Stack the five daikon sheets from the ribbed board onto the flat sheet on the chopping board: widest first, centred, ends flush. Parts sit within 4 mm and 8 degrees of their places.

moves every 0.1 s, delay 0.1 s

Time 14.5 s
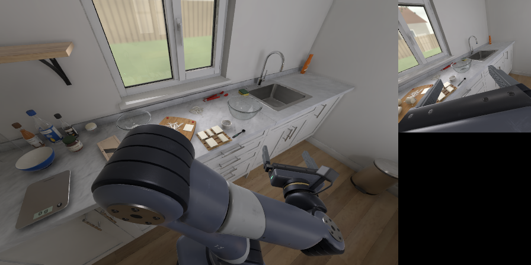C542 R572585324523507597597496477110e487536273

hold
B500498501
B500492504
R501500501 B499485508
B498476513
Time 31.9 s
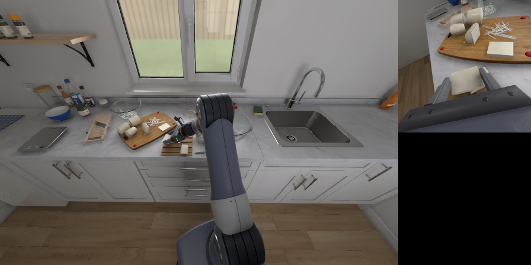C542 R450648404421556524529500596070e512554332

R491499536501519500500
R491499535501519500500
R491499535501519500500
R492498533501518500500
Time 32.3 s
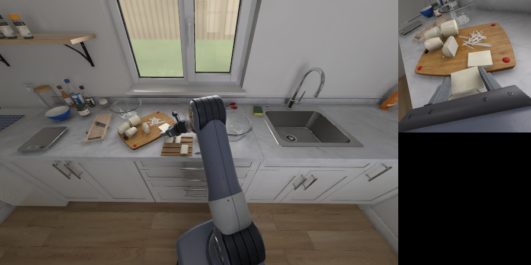C542 R446648419430556545554500584070e507557334

R494499526500514500500
R496499517500510500500
R498499509500506500500
R500499504501503500500
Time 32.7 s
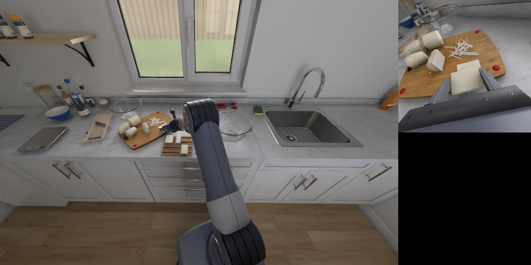C542 R443648429440556557569500573070e503560335

R501499502
R501499500
hold
hold
hold
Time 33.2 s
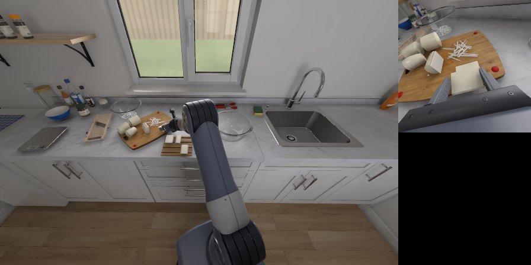C542 R443647430441556558570500572070e502561335

R497500505
R493502511
R491506515
R491508515
R495507509
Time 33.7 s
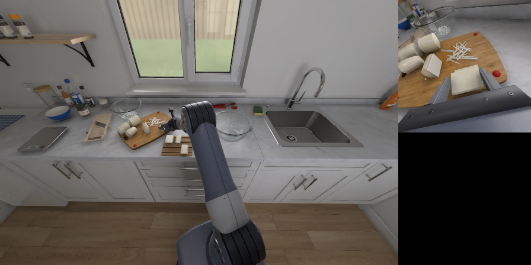C542 R440649435441556558570500572070e501565338

R499504502
hold
R501500499
hold
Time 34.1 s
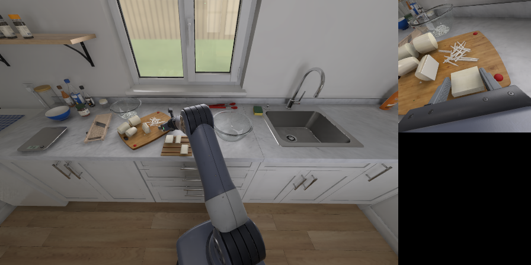C542 R439651437441556558570500572070e500568340

hold
R500499499500500500508
hold
hold
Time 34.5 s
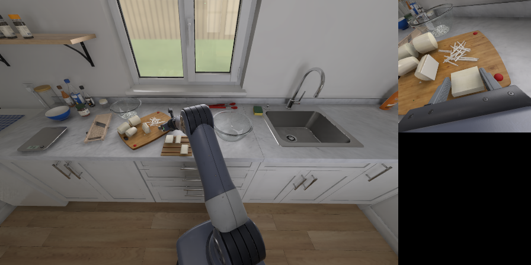C542 R439652437441556558570500572077e499568340

hold
hold
hold
R502491499
R503483497500498500500
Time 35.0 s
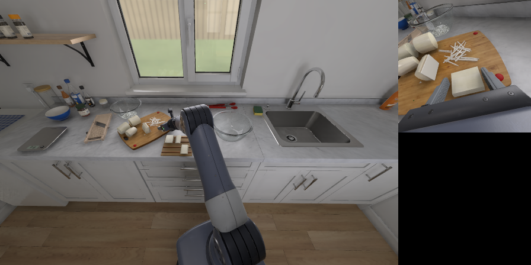C542 R439652437441556558570500572078e499568340

R507482489500492501500
R511488481500485501500
R514494477500482501500
R514499475500481500500
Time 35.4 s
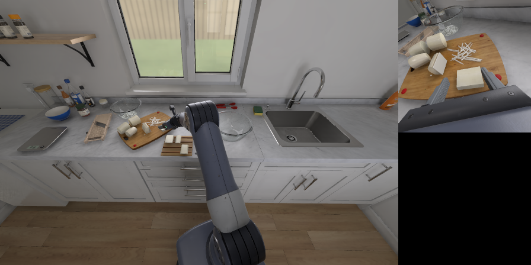C542 R443645430430555546555500583078e505563338

R513502475500481500500
R513503476500481500500
R514503476499481501500
R514503475499481501500
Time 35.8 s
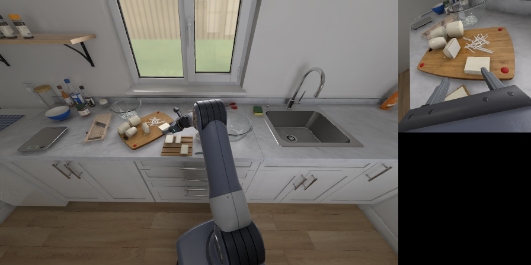C542 R448647420420555525530500595078e511563340

R514502475500482501500
R513502476500482500500
R510502482500486500500
R507502488500490500500
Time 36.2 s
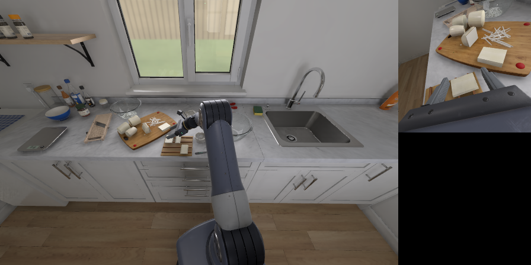C542 R453648411416554505506500600078e515564342

R504500493500495500500
R502499496500497500500
R501499498
hold
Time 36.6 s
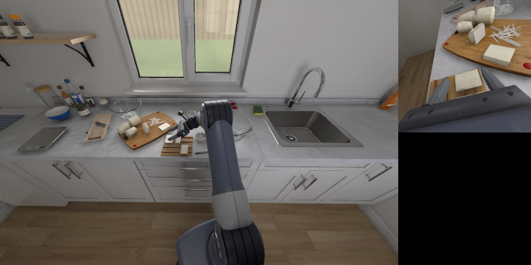C542 R454648409416555500500500600078e515565342

hold
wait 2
R496505499
R491512499500501500500
R491515499
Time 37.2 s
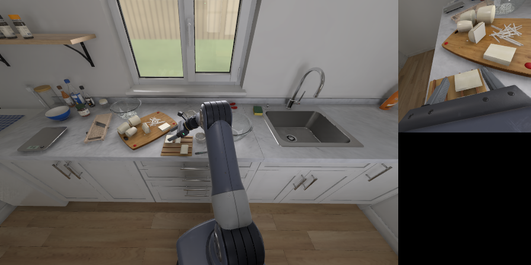C542 R453650409416555500500500600078e515566343

R495513499
R498508499
R499504499
R500502499
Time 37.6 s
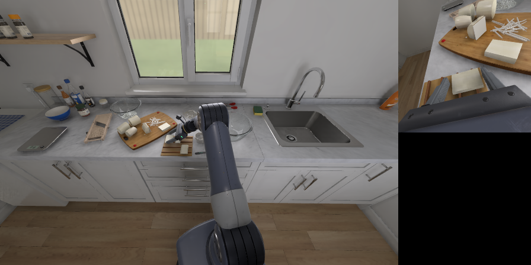C542 R451655409416555501501500600078e513569345

hold
hold
R501499500500500500497
hold
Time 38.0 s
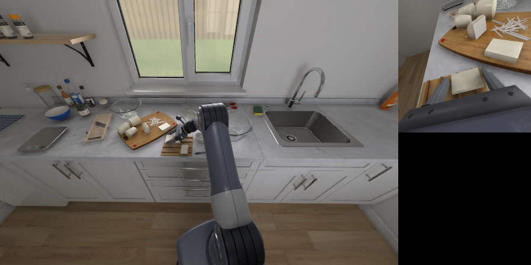C542 R451655409416555501501500600075e513569345

R501499499500500500497
hold
R500499499500500501497
hold
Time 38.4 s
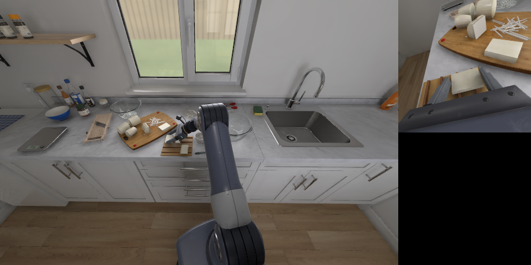C542 R451655409416554500501500600070e513569345

R501499499500500500497
hold
hold
hold
R500491500
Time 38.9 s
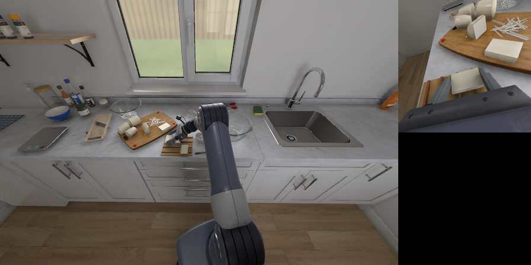C542 R451655409416554500501500600070e513569345

R499483502500502500500
R497480507500508500500
R494482512500515500500
R493489515501518500500
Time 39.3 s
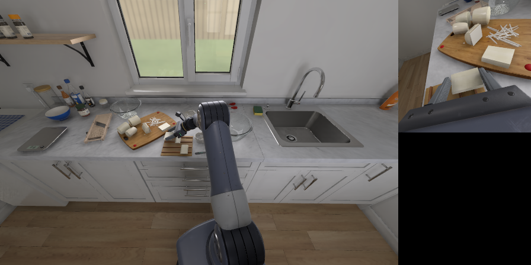C542 R449648412417554510512501599070e512564341

R492494516501519500500
R493497517500519500500
R493498516500519500500
R493498517501519500500
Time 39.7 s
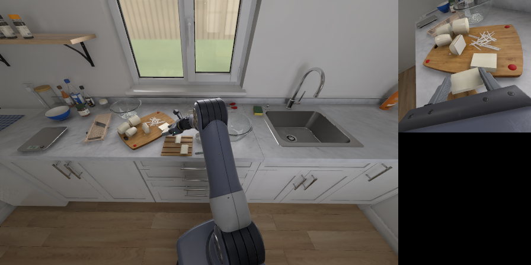C542 R446647420423554533540501592070e509561338

R492498516501519500500
R493498516500519500500
R494498515500518500500
R495498512500513500500
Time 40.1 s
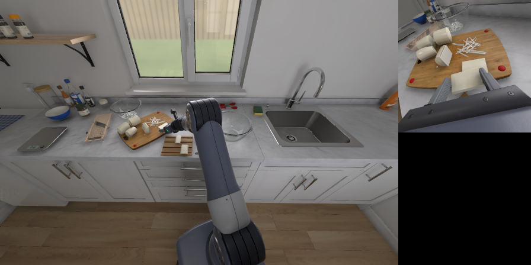C542 R442646427435554553563501577070e504560335

R497498507500509500500
R499498504501505500500
R500498502501503500500
hold
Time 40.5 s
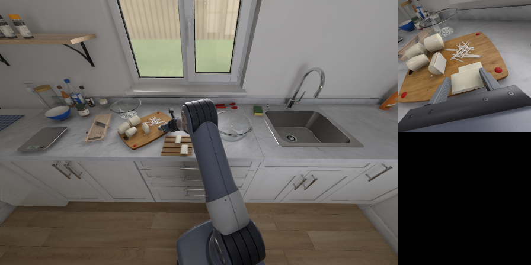C542 R442646429440554559570500571070e502560335

hold
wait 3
R498500506
R496502513
R495506516
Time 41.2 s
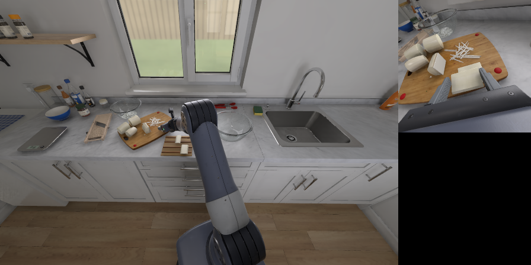C542 R441647432440554559570500571070e501562336

R496508516
R497507510
R499504503
hold
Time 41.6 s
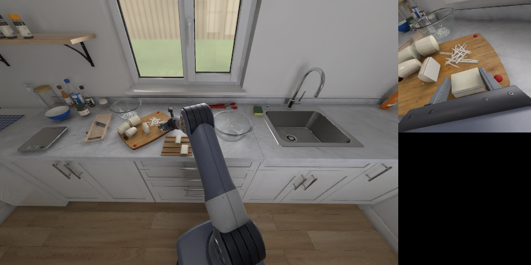C542 R439650437440554559570500571070e500567339

R501500499
hold
hold
R501499500500500500508
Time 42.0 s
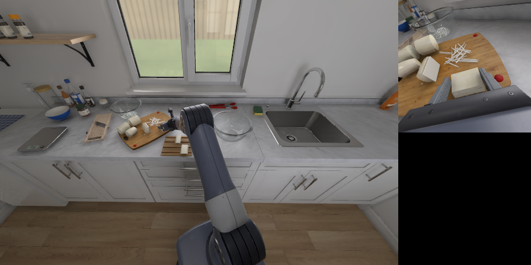C542 R439650437440554559570500571070e500567340

hold
hold
hold
hold
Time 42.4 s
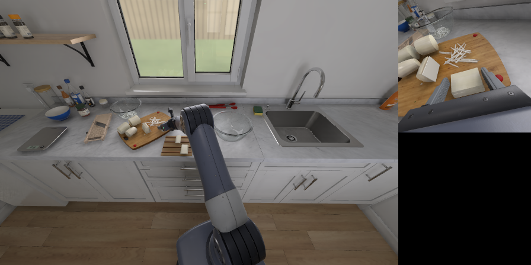C542 R439651437440554559570500571078e500568340

hold
R501492498
R503485496500498500500
R512483485500493500500
R523487473499489499500
R531492465499485500500
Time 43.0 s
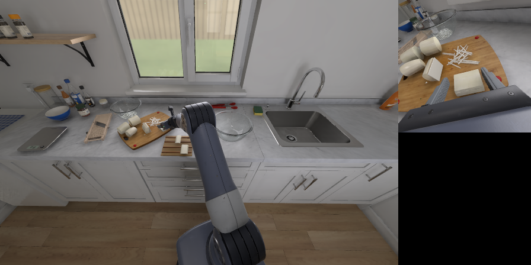C542 R442645433437555555566500576078e504561336

R533499461499483500500
R533503461500482500500
R533503460500482499500
R533504460499482499500
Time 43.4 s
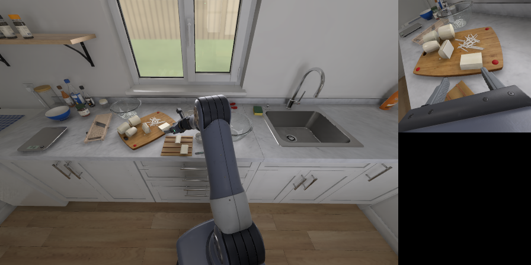C542 R454645419427555540548500588078e512556334

R533504459499482500500
R534504459499482500500
R534504460499482500500
R531503463500483499500
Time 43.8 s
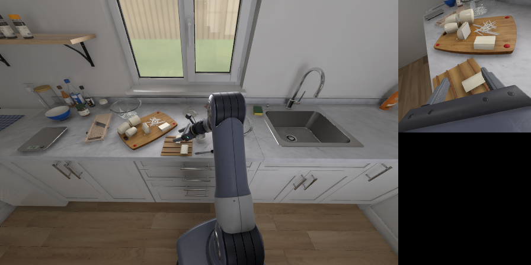C542 R470647400419556517521500598078e524552332

R526503468500485499500
R518502477499489500500
R512502486499494500500
R506501493500497500500
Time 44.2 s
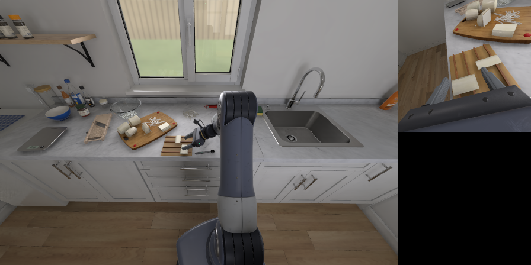C542 R479648390417556503504500600078e528551332

R503500496500498500500
R502500498
hold
hold
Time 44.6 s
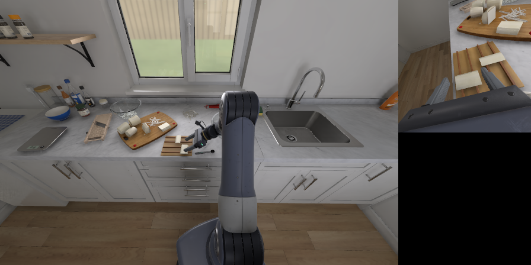C542 R480648388417556500500500600078e529551332

hold
R500499499
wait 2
R496506499
R492513500
R492515500
R495513499
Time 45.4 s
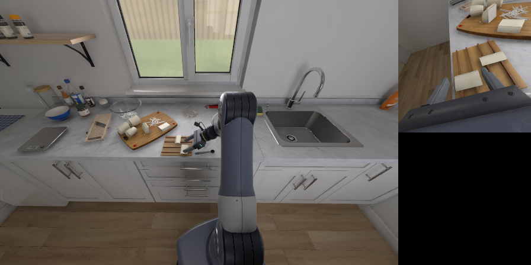C542 R479651388417556500500500600078e528553333

R497509499
R499504499
R500501499
hold
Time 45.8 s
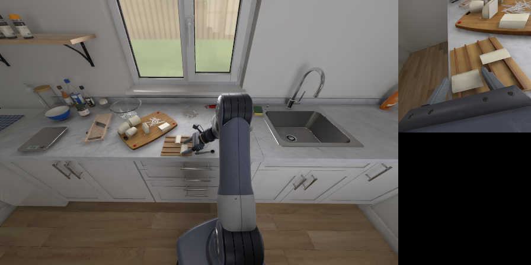C542 R477655388417556500500500600078e527555335

R501500499501500500497
hold
R501499500500500500497
R500499500
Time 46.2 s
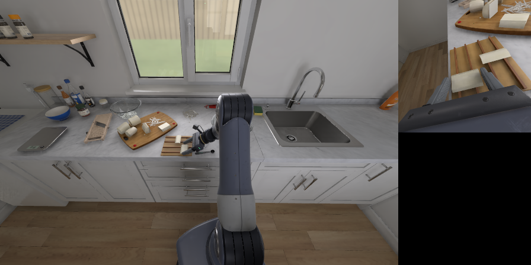C542 R477655388417556501500500600075e527555335

R500499499500500500497
hold
R500499499500500500497
hold
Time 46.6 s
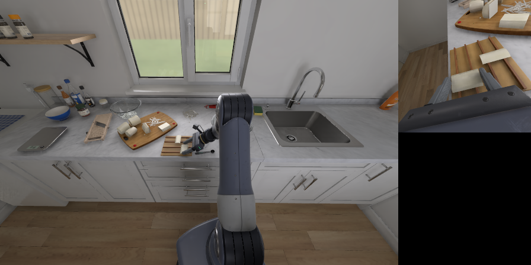C542 R477655388417556500500500600070e527555335

hold
R501500499
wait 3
R500491500
R498482503500502500500
R489477515500508500500
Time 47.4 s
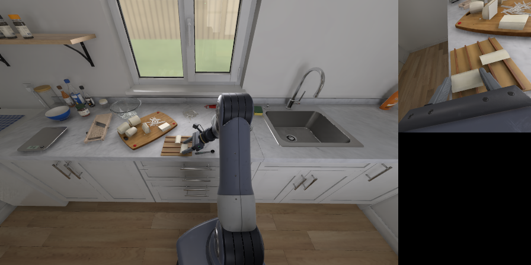C542 R477652388417556501502500600070e527553334

R479479527500514500500
R473486535501517500500
R472494538501519500500
R472498540500520500500
